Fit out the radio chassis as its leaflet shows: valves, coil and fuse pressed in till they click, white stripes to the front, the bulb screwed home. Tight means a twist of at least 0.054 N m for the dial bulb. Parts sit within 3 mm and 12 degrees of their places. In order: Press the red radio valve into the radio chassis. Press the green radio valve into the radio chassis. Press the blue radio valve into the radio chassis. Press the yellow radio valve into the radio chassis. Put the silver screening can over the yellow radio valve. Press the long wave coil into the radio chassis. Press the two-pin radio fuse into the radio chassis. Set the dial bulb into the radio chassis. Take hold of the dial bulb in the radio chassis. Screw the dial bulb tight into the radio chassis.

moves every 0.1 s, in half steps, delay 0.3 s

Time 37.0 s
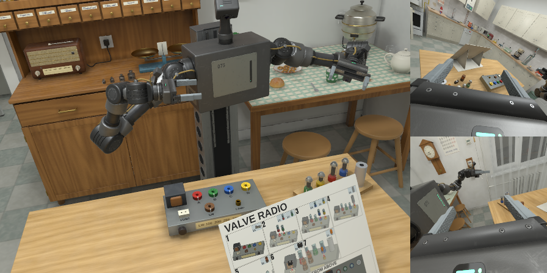C531 R486634550598506516516502401110e389685559 L619639553458507410411476540110e669668664

hold
R500496500 L500496500
R500486500e500486500 L500486500e500486500
R500472500e500472500 L500472500e500472500
R500458500e500458500 L500458500e500458500
R500448502e498448498 L500448502e500450498
R500442500e498444496 L500442500e500448496
R500444500e498446498 L500444500e500448496
R500450500e500450500 L500450500e500450498
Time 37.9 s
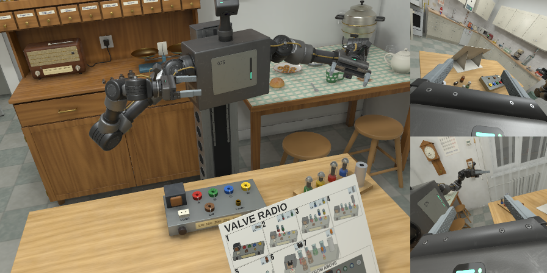C531 R486628550598506516516502401110e388677558 L619633553458507410411476540110e669661664

R500452500e500454500 L500454500e500452502
R500454502e500454500 L500454500e500454500
R500454500e500454500 L500454500e500454500
R500454500e500454500 L500454500e500454500
R500452500e500454500 L500452500e500454500
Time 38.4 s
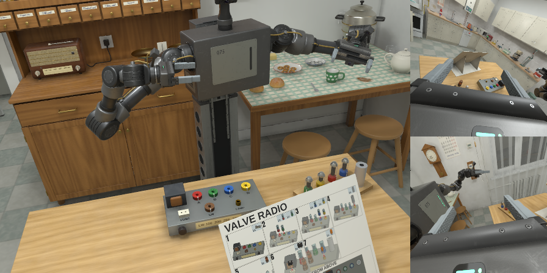C531 R486616550598507516516503401110e388667558 L619621553458507410411476540110e669651663

R500452500e500454500 L500452502e500454500
R500452500e500454500 L500452502e500452500
R500456500e500456500 L498456500e500454502
R500460500e502460502 L498460500e500456502
R500470500e503468506 L500468500e497462506
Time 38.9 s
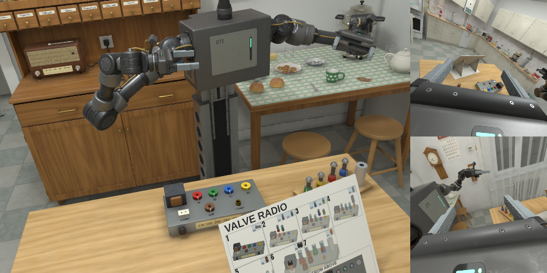C531 R486605550598506516516503401110e388656558 L619610553458507410411476540110e669640663

R500482500e501480506 Le497476506
L500494500
hold
R500498500
hold
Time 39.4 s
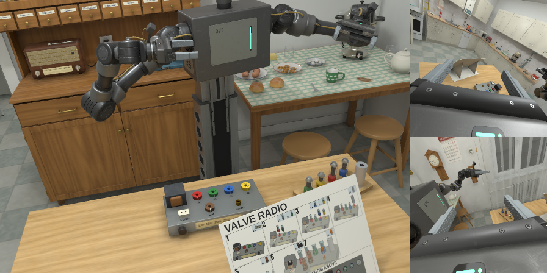C531 R486597550598507516516502401110e389647559 L619602553458507410411476540110e669630664

hold
B500500499
B500500494
B499500485
B498500473
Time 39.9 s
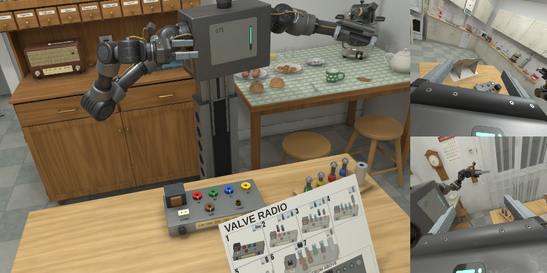C531 R486597550598506516516503401110e389647559 L619602553458507410411476540110e669630664

R496500500 B497500463
L496498500 B497500455
B497500447
L498500498 B496500439
R500500500 B496500431
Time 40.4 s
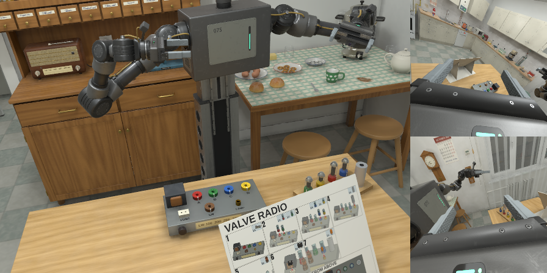C531 R477597554599507508508502400110e379647573 L610602545450507414415476547110e669630649

B495500426
R496500503 B495500422
L498498500 B495500419
B495500417
B494500414
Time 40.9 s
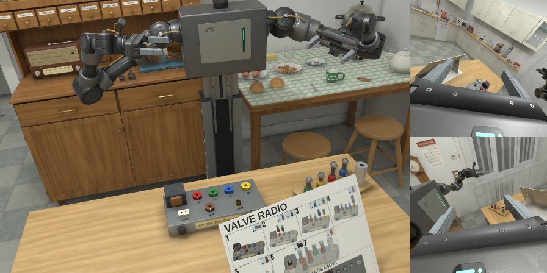C531 R457597564599507487487502401110e366647601 L585602528433507426427476564110e665631619

B494500416
L499498503 B495500418
B495500420
B495500424
B495500429
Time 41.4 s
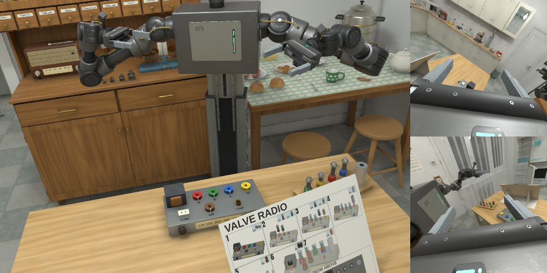C531 R430597590589506455455503411110e357647659 L540602513413507452451476584110e642631570

B496500436
B496500444
R501498499 L503500500 B497500452
B497500460
L504500498 B498500470
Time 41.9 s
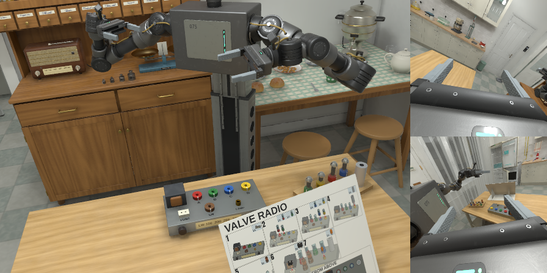C531 R417597613576506436435502424110e361647692 L505602512404507474473476593110e622631546

R501500498 B499500480
B499500490
R502500497 L503500500
hold
hold
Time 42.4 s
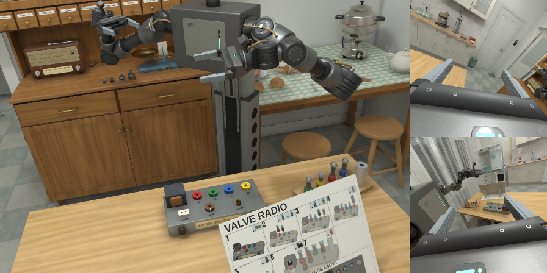C531 R413596626567506426426502433110e367647712 L487602515401507487485476596110e607630534

hold
R497500500
hold
hold
hold
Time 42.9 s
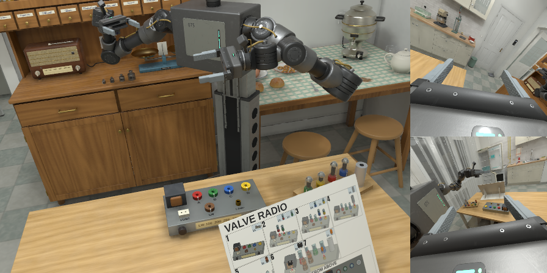C531 R413596627567506426425502433110e368647713 L487602515401507487486476596110e607630533

B502500500
B511500499
B525500497
B540500495
B551500495
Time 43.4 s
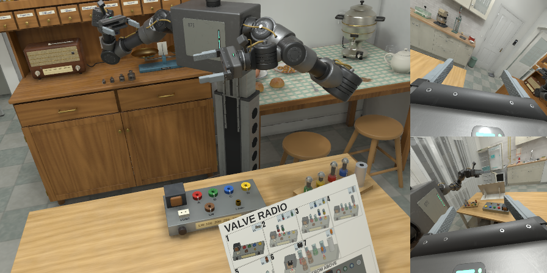C531 R413596627567506426426502433110e368647713 L487601515401507487486476596110e607630533

B557500494
B558500493
B552500493
B542500494
B529500496
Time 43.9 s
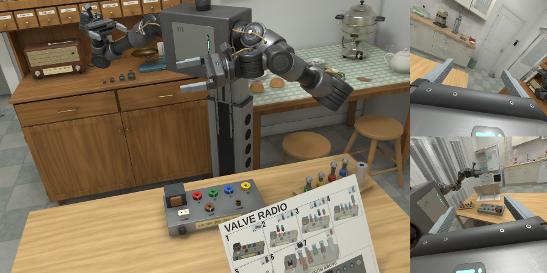C531 R399597611565507424424503435110e356647699 L471602498401507489487476596110e592630515

B513500498
hold
hold
hold
hold
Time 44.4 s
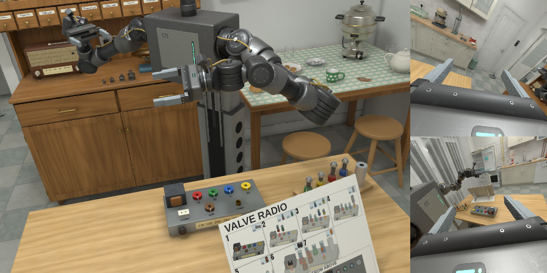C531 R387597597564507424423503436110e346647686 L457602483401507491489476596110e579630498

hold
hold
hold
hold
B500500503
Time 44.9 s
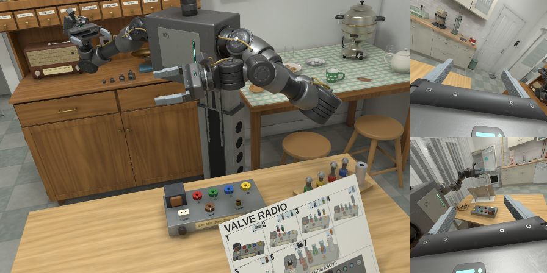C531 R388597598564507423423503436110e346647686 L458602484401507490489476596110e579630498

B500500512
B500500526
L504500498 B500500541
R504498498 B500500553
B500500563
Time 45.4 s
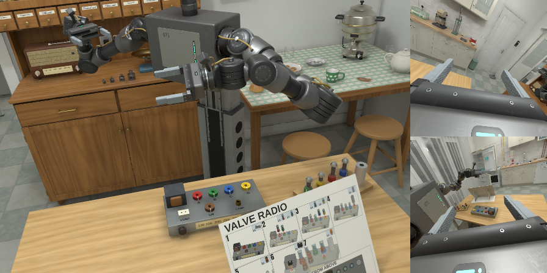C531 R388597597565506424424502435110e345647685 L459602484401507489488476596110e580630499

R503500497 L503500500 B500500570
B500500574
L501500501 B500500577
B500500577
B500500574
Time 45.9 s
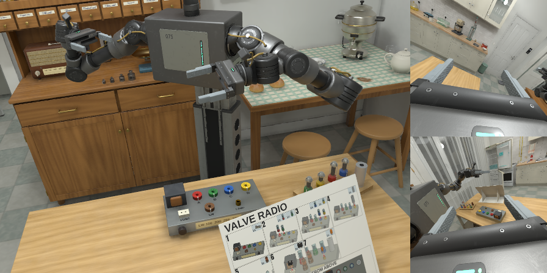C531 R398597575580507440440503420110e336647647 L493602481406507468467476591110e610630527

B500500569
B500500561
B500500550
L497500499 B500500537
L496500500 B500500524
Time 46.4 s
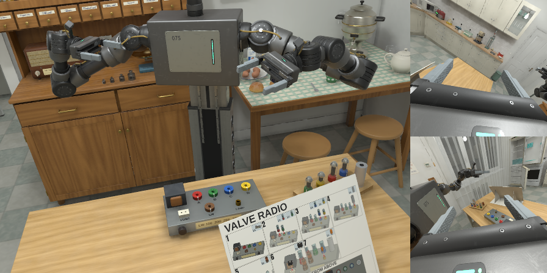C531 R414597555592507462461502408110e335647614 L528602487416507446446476581110e629630556

R496500501
L496500499
R496500501
hold
hold
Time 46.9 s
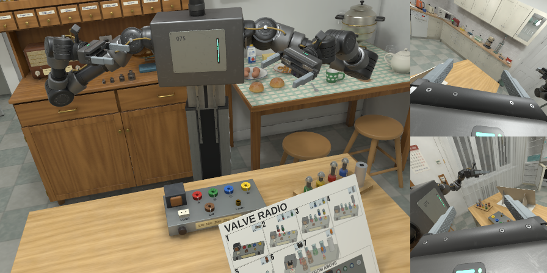C531 R423596547596507473473502404110e338647596 L545602493424507436436476573110e637630573

hold
E508501
E531502
E565505
E599507
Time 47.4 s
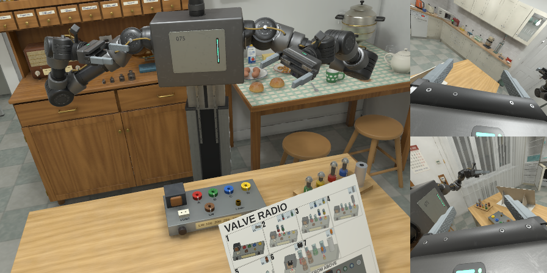C531 R422597547596507473473502404110e338647596 L544602493423507436437476573110e636630573

E622509
E630509
E620508
E593507
E557504
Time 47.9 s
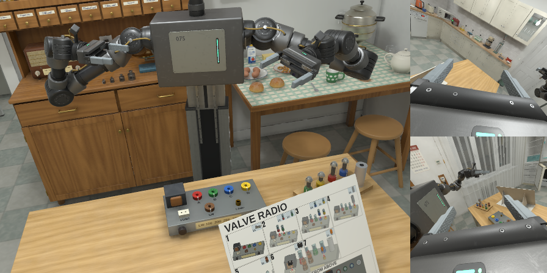C531 R422597547596506473473502404110e338647596 L544602493423507436437476573110e636630572

hold
hold
hold
hold
hold
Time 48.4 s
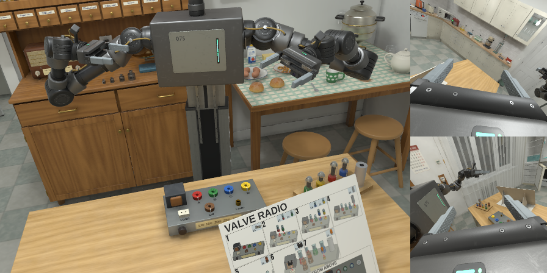C531 R422597547596506473473502404110e338647596 L544602493423507436437476573110e636630572

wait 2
L500502496
L503506486503500499500
L503512472505500498500e493502483
L504520457508500497500e493496478
L505530442511500497500e489492469
L506538431513500496500e485492463
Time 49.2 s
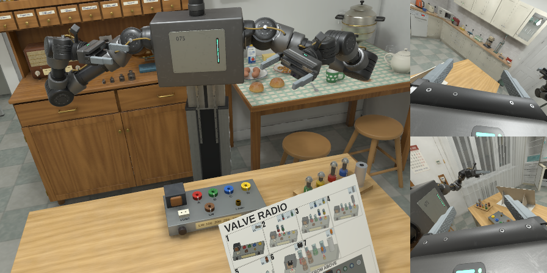C531 R422596547596506473473502404110e338647596 L545603490423508436437475573110e636631571

L504548421514500494500e477492452
L503556414516502490500e475484447
L502564409517502489500e470478440
L504570408519502485500e468472439
L506574409519500480500e467460438
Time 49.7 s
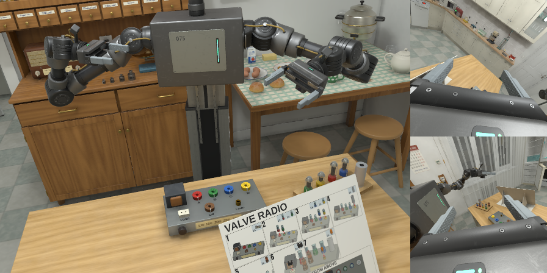C531 R422596547596507473473502404110e338647596 L545613473423518439436470571110e631629561

L514572411519500476500e463450436
L523568415518498473500e461444440
L536562420516496472500e463434445
L552550425514494469500e463426450
L569534432510492467500e464426457
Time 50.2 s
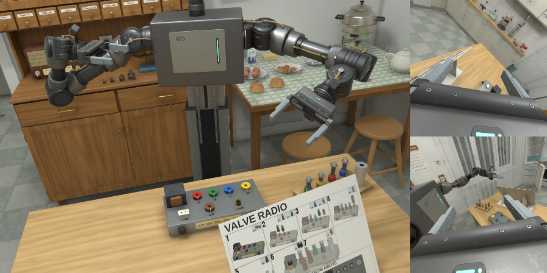C531 R422597547596506473473502404110e338647596 L547628454426537444433470568110e625622549

L580518440508490466500e463426463
L587504448507488468500e466428469
L590488456504488471500e467430476
L590476465502488474500e475432487
L588468473501488476500
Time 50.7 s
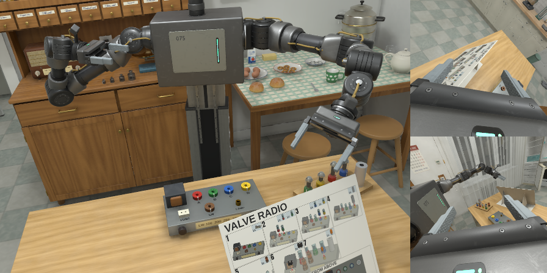C531 R422596547596506473473502404110e338647596 L561637437441559445423481562110e616605537

L578464479499488479500
L564468485499490484500
L545476491499492488500
L525486495
L510496498
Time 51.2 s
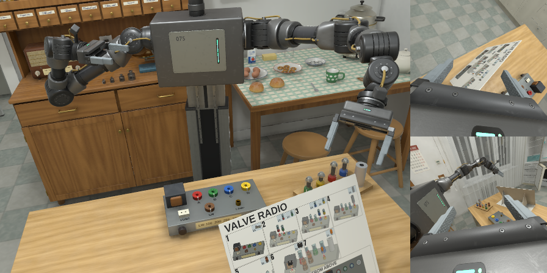C531 R422597547596506473473503404110e338647596 L581631430459569441416496554110e609590533

hold
hold
L505508516499498497460
L511516535499498497460
L524530559501496498460e573520560
L530538578503496499460
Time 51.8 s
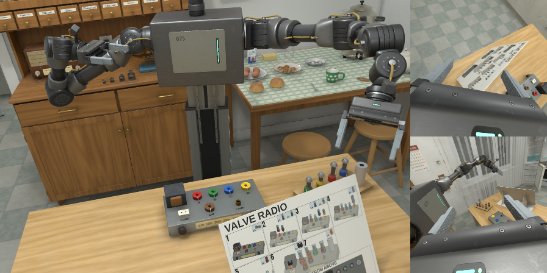C531 R422597547596506473473503404110e338647596 L586629429463571440414499552110e607587533

L534550592503494499460
L534554600503492499463
L537558604505490498500
L536558606505490498500
L537562604505490498500
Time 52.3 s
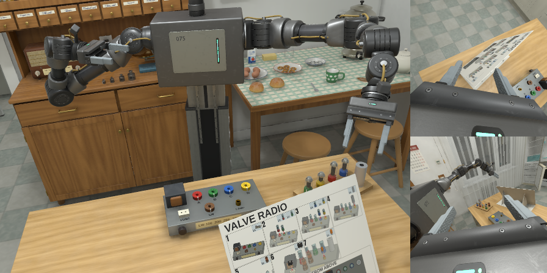C531 R422596547596506473473502404110e338647596 L591636443467572439413501549064e623592546

L537562604505490498500
L538562602505488498500
L538564602507488499500
L538564602507488499500
L537564604507488499500
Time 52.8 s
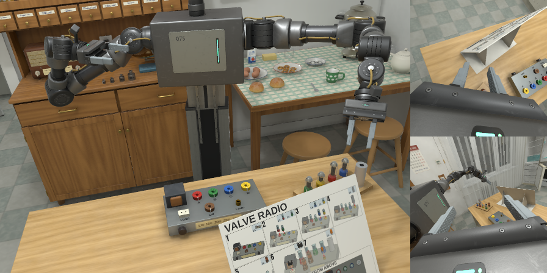C531 R422597547596506473473502404110e338647596 L600650467473574439409501541042e638601568

L535566603505488498500
L536566601505488498500
L537568600505488498500
L535566599505490498500
Re501500498 L534568600505490498500e502508589
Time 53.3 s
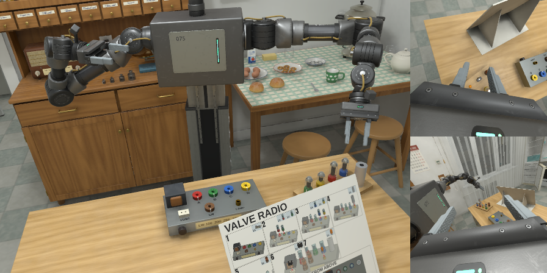C531 R422597547596506473473502404110e338647596 L609666492481578440405500531042e645606591

L536568601505492498500e497506589
L535568599504492500500e492508586
L534568596504492500500
L528558582
L521546565503496499500
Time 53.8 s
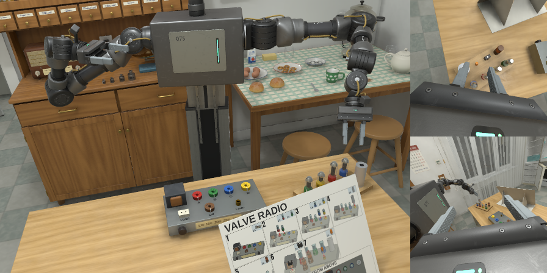C531 R422597547596506473473502404110e338647596 L618684518488581442402501522042e646608617

L515530541
L508518524
L503508511
hold
hold
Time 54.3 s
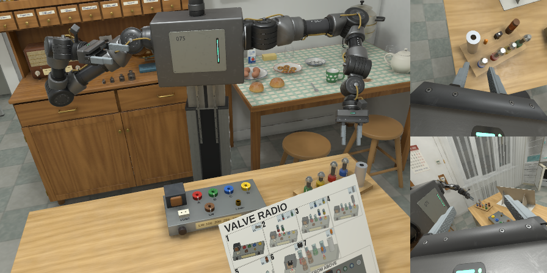C531 R422596547596506473473502404110e338647596 L624695534490582443402501518042e645607627

hold
hold
L491498491496504503500
L481496484494508504500
L470494476489514503500
L464494470487518504500
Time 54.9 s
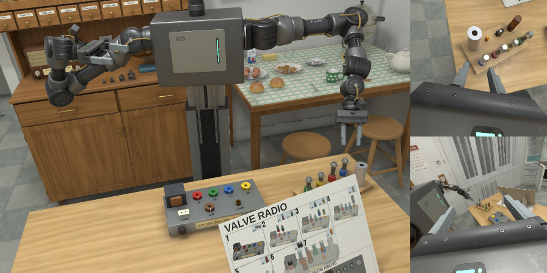C531 R422597547596506473473502404110e338647596 L624696535490581443402500519042e644607627

L460496468484522505500
L459498466481526506500e503512481
L458504467481526506500
L458508467480526508500
L461512471485522508500e507498447
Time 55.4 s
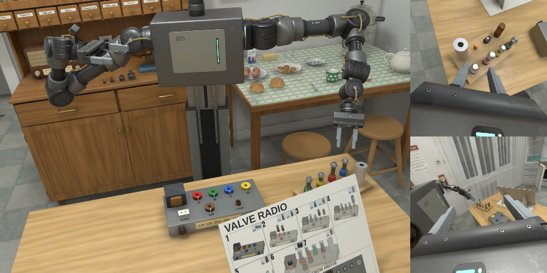C531 R422597547596506473473502404110e338647596 L616695529479575438405500531042e645608624

L466512474487518507500e506494445
L474508480493512505500e504494457
L484504487e502498474
L494500495497502501500
hold
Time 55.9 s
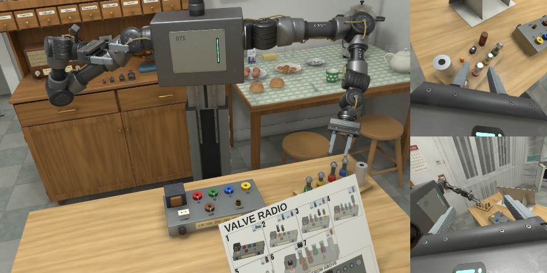C531 R422597547596507473473502404110e338647596 L607697521462565434413499549042e646609612

hold
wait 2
L496512494
L493526487501500498500
L490540484
L489544483
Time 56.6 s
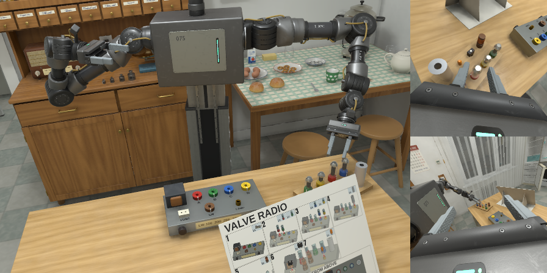C531 R422597547596506473473502404110e338647596 L606697521461564434413500550042e646609611

L492540489
L495532493
L499520497
L500512500
L500506500
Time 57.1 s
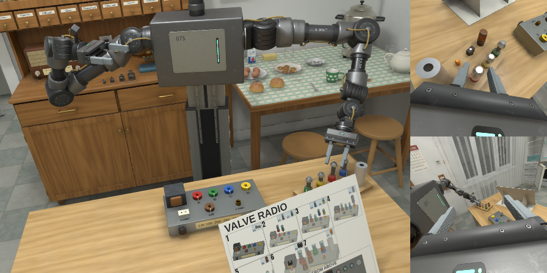C531 R422597547596507473473503404110e338647596 L604706517462565434413500550042e646611600

hold
hold
L500500500500500500473
hold
hold
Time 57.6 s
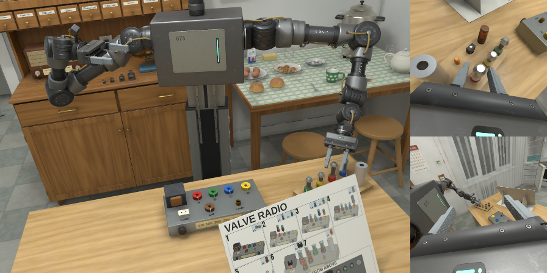C531 R422597547596507473473502404110e338647596 L604709517462565434413500550042e646613597

hold
L500498500
L500492500
L500484500
L500472500
